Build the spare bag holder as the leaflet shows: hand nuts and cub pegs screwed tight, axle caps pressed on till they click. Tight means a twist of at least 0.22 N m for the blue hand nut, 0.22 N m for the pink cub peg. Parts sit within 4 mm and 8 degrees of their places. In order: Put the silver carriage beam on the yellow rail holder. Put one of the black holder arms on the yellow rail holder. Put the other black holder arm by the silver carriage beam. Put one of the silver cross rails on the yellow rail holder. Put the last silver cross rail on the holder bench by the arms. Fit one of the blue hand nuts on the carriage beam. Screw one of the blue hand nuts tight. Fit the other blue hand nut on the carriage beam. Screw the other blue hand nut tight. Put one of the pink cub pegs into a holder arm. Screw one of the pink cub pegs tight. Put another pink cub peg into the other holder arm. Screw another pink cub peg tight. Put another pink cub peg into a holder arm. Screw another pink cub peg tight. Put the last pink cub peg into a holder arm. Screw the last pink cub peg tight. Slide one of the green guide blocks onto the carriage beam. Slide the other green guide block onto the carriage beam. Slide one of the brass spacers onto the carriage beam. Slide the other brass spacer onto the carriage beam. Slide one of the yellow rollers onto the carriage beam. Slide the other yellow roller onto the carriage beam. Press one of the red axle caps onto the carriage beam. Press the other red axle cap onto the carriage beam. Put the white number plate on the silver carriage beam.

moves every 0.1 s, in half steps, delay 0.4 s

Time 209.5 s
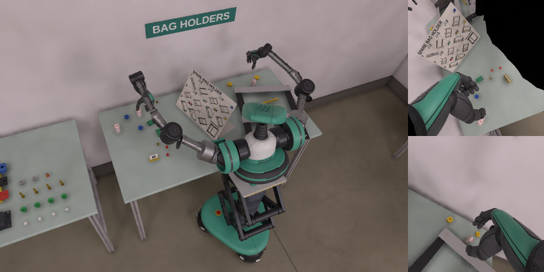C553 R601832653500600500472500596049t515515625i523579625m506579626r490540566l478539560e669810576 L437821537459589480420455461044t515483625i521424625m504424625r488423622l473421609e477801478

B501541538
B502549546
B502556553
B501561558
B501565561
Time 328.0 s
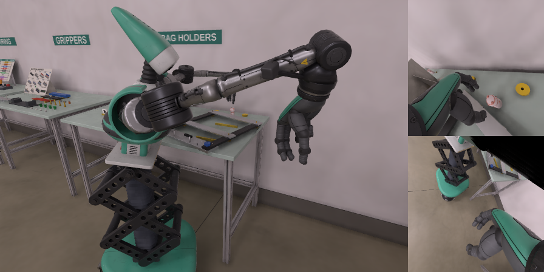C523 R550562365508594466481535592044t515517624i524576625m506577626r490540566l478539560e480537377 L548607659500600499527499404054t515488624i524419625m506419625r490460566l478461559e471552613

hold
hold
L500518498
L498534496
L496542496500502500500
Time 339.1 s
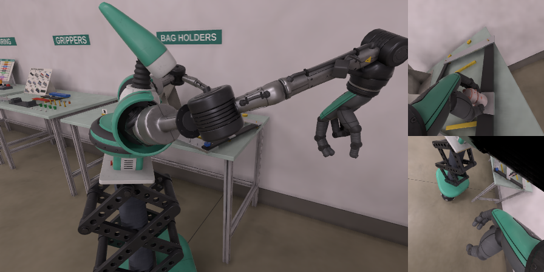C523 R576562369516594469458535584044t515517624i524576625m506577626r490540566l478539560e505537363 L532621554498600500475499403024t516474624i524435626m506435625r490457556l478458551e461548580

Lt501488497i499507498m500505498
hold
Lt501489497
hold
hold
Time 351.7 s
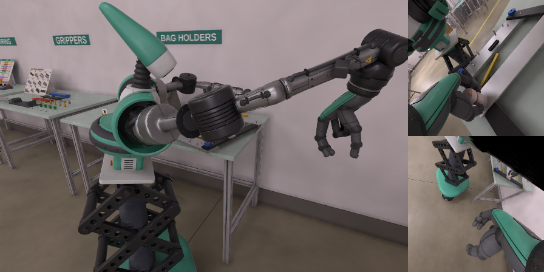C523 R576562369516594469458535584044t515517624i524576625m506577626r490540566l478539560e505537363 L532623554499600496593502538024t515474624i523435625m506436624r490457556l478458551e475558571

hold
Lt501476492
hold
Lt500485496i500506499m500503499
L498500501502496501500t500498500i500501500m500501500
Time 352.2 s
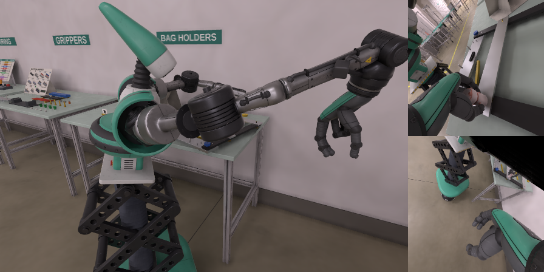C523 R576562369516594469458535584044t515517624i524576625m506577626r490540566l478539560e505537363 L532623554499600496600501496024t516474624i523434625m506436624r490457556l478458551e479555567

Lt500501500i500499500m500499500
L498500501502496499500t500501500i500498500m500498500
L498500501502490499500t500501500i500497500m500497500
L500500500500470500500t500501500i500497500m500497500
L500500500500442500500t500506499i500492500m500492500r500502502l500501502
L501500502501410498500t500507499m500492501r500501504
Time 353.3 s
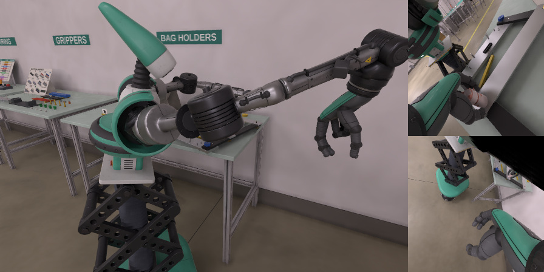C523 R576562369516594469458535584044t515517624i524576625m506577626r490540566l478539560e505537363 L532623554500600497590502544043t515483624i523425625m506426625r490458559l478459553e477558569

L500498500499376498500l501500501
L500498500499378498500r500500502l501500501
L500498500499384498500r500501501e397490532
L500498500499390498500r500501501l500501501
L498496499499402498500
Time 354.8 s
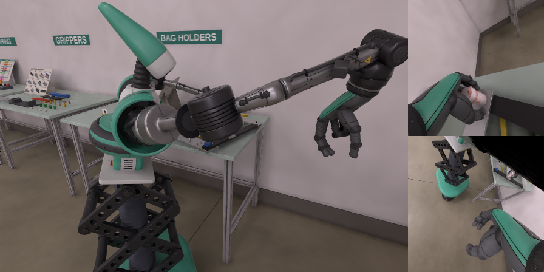C523 R576562369516594469458535584044t515517624i524576625m506577626r490540566l478539560e505537363 L531623554500600498400500496044t515483624i524424625m506424625r490460566l478461560e430557591

L500500500501378502500
L499498498501378502500e609498449
L497502497501376502500
L499502498501376504500e586498444
L499500498499378504500e577468437
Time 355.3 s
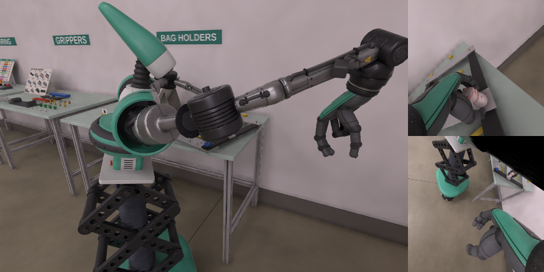C523 R576561369517594469458535584044t515517624i524576625m506577626r490540566l478539560e505536363 L531623555500600498456498410044t515483624i524424625m506424625r490460566l478461560e454555585

L499496498499400502500e558454444
L499494498500436500500e534468464
L500496500499468502500
hold
L498500499
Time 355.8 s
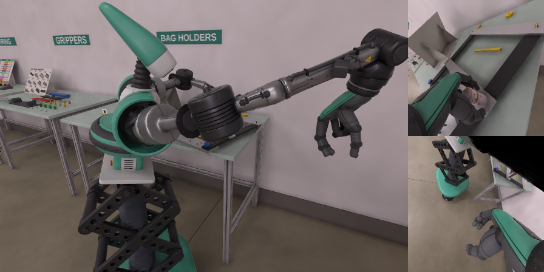C523 R576562369517594469458535584044t515517624i524576625m506577626r490540566l478539560e505537363 L531624554499600498548499413044t515483624i524424625m506424625r490460566l478461560e471553574

hold
hold
Lt500495500i500505500m500505500
Lt500489500i500510500m500511500
Lt500489500i500511500m500511500
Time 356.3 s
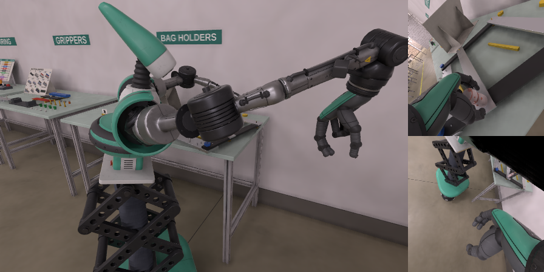C523 R576562369516594469458535584044t515517624i524576625m506577626r490540566l478539560e505537363 L531623554499600498566499425044t515483624i524424625m506424625r490460566l478461560e476549569

Lt500497500i499501500m500501500l501500499
Lt501486497i499504499m500504498r500500498l501500498
Lt503472490i498510496m500510494r500500497l501500497
Lt504464485i498516495m499515493r500500497
Lt504466485m499513494r500500497l500500497
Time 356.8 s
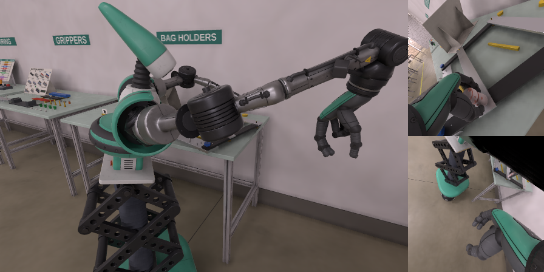C523 R576562369516594469458535584044t515517624i524576625m506577626r490540566l478539560e505537363 L531623554499600498566499424027t515476625i524433625m506433625r490460566l479461560e476549569

L497500503500512500500t504464485i498518495m499517494r500500497
L497500503500532500500t504466486i498517495m500516494r500500497l501500498
L497500503500562500500t504468487i498516495m500515494r500500497l501499498e476480518
L499502504500590500500t503471489i499513496m500512495l500499498
L499502504500606500500t502475491i499511497m500510496r500499497l500500498
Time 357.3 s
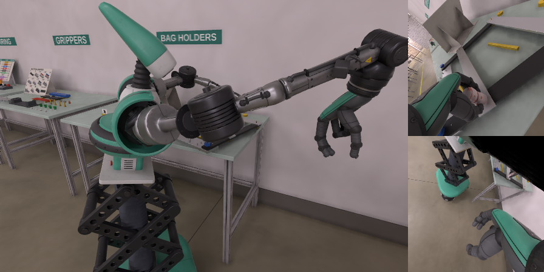C523 R576562369516594469458535584044t515517624i524576625m506577626r490540566l478539560e505537363 L531623554499600498565499424023t515472624i523433624m506434624r490460562l479461556e476549569

L499502502500612500500t502478493i499509498m500509497l500499498e432482547
L499502502500614500500t501480494m500508498
L499502502500616500500t501481495i499508498m500507498r499499499l500499499e407512554
L500502500500616500500t501483495i499508498m500506498l500499499e393538558
L500502500498614499500i499507498r499499499
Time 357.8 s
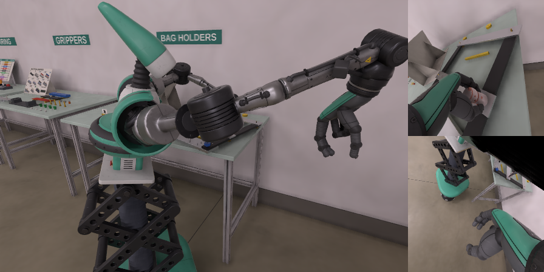C523 R576562369516594469458535584044t515517624i524576625m506577626r490540566l478539560e505537363 L531623554498600499494499400024t515473624i524434625m506435624r491459557l479460552e465545577

L500502500498612499500r500498499
L500502500499610498500t501482494i499509497m500507497
L499502498499604498500t502478493i499511497m500509496
L499502498498592499500t502477492m500510496
L499500498500584500500t502475491i498513496m500512495
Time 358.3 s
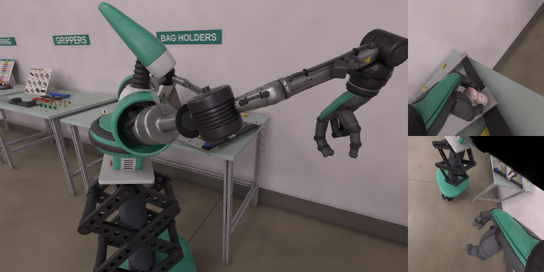C523 R576562369516594469458535584044t515517624i524576625m506577626r490540566l478539560e505537364 L531623555499600499418498443024t515473624i523433625m506435625r490458556l478458551e445549587

L499500498500580500500t503475491
L499500498498578499500
L499500498498578499500
L499500498498584499500
L499500498499594502500t503477492
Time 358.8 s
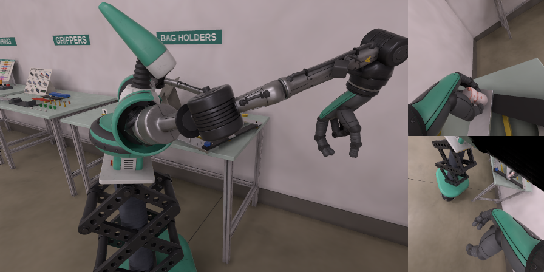C523 R576562369516594469458535584044t515517624i524576625m506577626r490540566l478539560e505537363 L532622555500600500402500522024t515472624i523433625m506434625r490457556l478458551e431554591

L499500496499602502500
L497500495500610500500t503478493i499512497m500511496e590508477
L497500497500612500500
L497500497500614500500e602504457
L497500497499614502500t504478493i499510497
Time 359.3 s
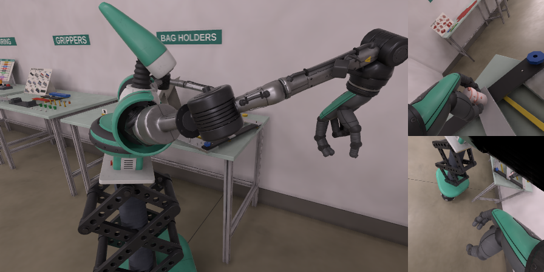C523 R576562369516594469458535584044t515517624i524576625m506577626r490540566l478539560e505537363 L532622554500600498443501582024t514472624i523433625m506434625r490457556l478458551e438556590

L495500496502614501500t505479493i499509497m500509496
L494502498502614501500m500508497e584500442
L494502498504616501500t504479494i499508498
L496500501504616501500t504476492
L496500501504614501500t504474492i498509498m499508497e541488460
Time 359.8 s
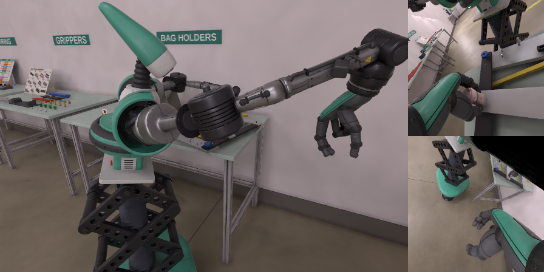C523 R576562369516594469458535584044t515517624i524576625m506577626r490540566l478539560e505537363 L532623554501600496546503589024t514474624i524435625m506435624r490457556l478458551e465559579

L496500501504600501500i498509497
L496500501504568501500t503475492
L495500503504536501500
L497500503502514501500t501476492m500506497
hold
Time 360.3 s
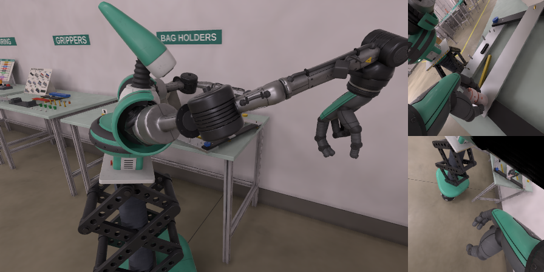C523 R576562369516594469458535584044t515517624i524576625m506577626r490540566l478539560e505537363 L532623553500600496598501519024t516474624i523435625m506436624r490457556l478458551e477558569

hold
L498500501502496501500t500479494i499509498m500506498
L498500501502494501500t500491498i500504499m500502499
Lt500501500i500499500m500499500
L498500501502494499500t500501500
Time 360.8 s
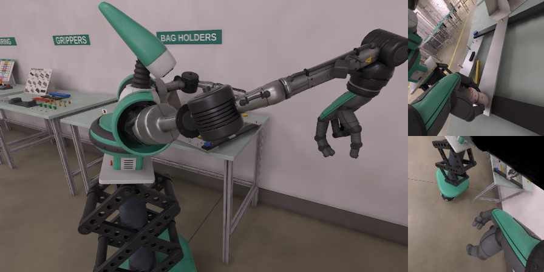C523 R576562369516594469458535584044t515517624i524576625m506577626r490540566l478539560e505537363 L532623553499600496600501496024t517474624i523434625m505436624r490457556l478458551e479556567

L498500501502476499500t500501500i500498500m500498500
L499500502502452499500t500501500i500497500m500497500e496504507
L499500502502422501500t500503500i500495500m500494500
L501500502500400500500t499507500i500493501m500491501r500501502l500501501e471508529
L501500504500390500500t499506500i500494500m501492501r500502506l501502505
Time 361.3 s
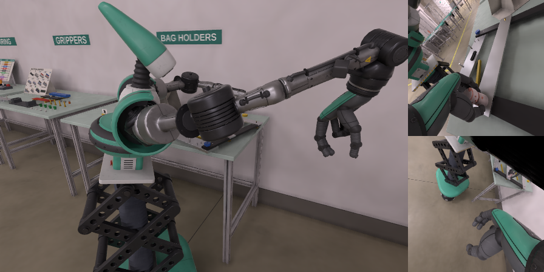C523 R576562369516594469458535584044t515517624i524576625m506577626r490540566l478539560e505537363 L531623553499600497600501500028t517477624i523433625m505436624r490457556l478458551e479557567

L501498504501386498500t499503500r500501505l500502504e440502553
L499498502501386498500t499500500r500503504l501502504
L499496502499386498500m500499500r500502504l501502503e413496560
L499496502498386499500
L499498502499384498500l500500502e398490549
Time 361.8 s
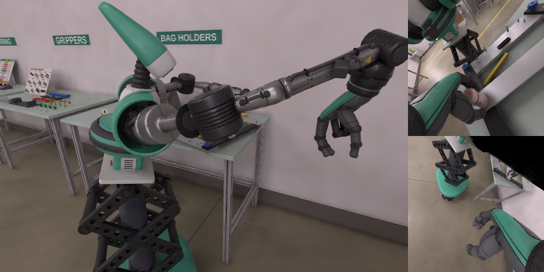C523 R576562369516594469458535584044t515517624i524576625m506577626r490540566l478539560e505537363 L532623553499600498572502570043t516483624i523425625m506425625r490459560l479460554e474559572

L499498502499386498500r500499501
L499498502499388498500r500499501
L499496502499394498500r500499501l500499501e415490521
L500498500501402498500
L501496498501410498500r500500501
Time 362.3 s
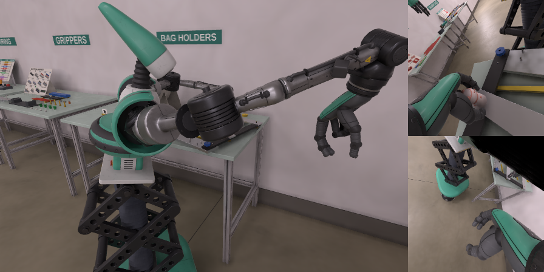C523 R576562369516594469458535584044t515517624i524576625m506577626r490540566l478539560e505537363 L532623554499600498480502598044t515483624i523424625m506424625r490461564l479462558e452558586

L501498498501418498500
L501498498501422498500
L498500499501420498500e487516500
L498498499501414498500
L499498502502408499500
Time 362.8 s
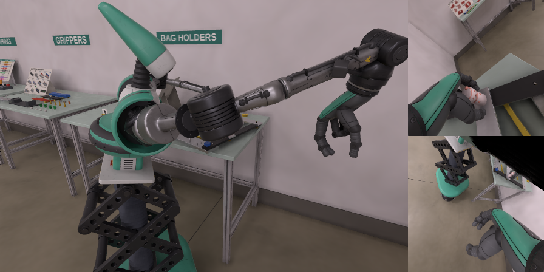C523 R576562369516594469458535584044t515517624i524576625m506577626r490540566l478539560e505537363 L532623554499600498412500548044t515483624i523424625m506424625r490460566l479461559e434555591

L502496499502400499500
L501498498502392499500
L501500498502386501500e597486477
L500500500502386501500
L500498500502386501500e604490460
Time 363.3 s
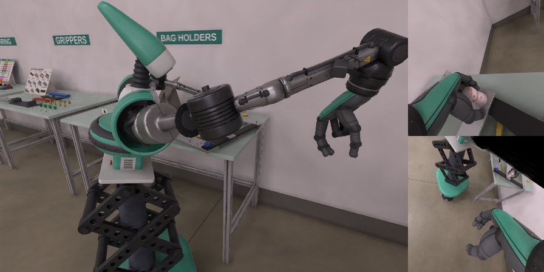C523 R576562369517594469458535584044t515517624i524576625m506577626r490540566l478539560e505537363 L531623555499600498406499466044t515483624i523424625m506424625r490460566l479461559e435557590

L499498498501386502500
L499498496501386502500
L499500496501386502500e580502449
L499500498499388502500e573472443
L501496498499396502500e561452443
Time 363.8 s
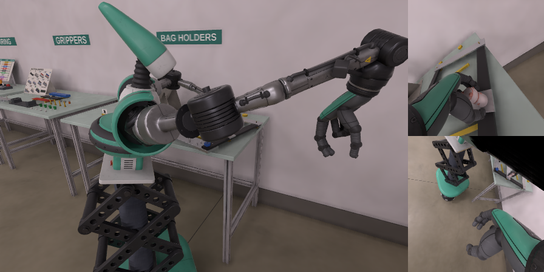C523 R576562369517594469458535584044t515517624i524576625m506577626r490540566l478539560e505537363 L531623555500600498477498403044t515483624i523424625m506424625r490460566l479461559e459555583

L501494498499426502500e540460458
L501496498499458502500e523476473
hold
hold
L498500499500500500500
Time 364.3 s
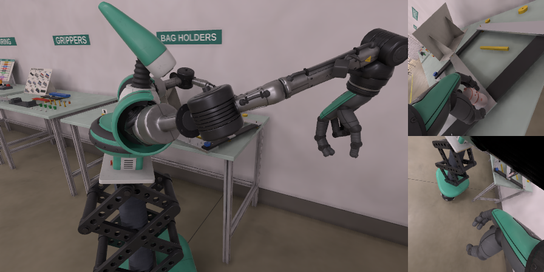C523 R576562369517594469458535584044t515517624i524576625m506577626r490540566l478539560e505537363 L531624554500600498558499419044t515483624i523424625m506424625r490460566l479461559e473552572

hold
hold
Lt500496500i500502500m500503500
Lt500491500i500508500m500508500
Lt500488500i500511500m500511500
Lt500488500i500511500m500512500
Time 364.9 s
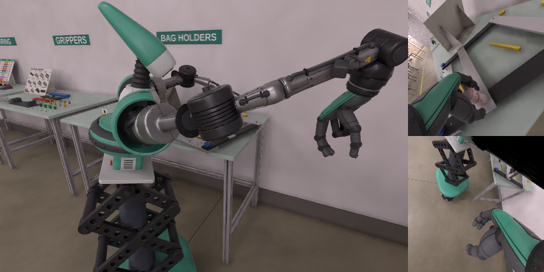C523 R576562369516594469458535584044t515517624i524576625m506577626r490540566l478539560e505537363 L531623554499600498567500426044t515483624i523424625m506424625r490460566l479461559e476549569

Lt500498500i500511500m500511500
Lt501491497i500503499m500501499r500500499
Lt502475491i498509496m500507495r500500497l500500498
Lt504461483i497515494m499513492l501500497
L500498500500504500500t504461482i497518493m499515492r500500497
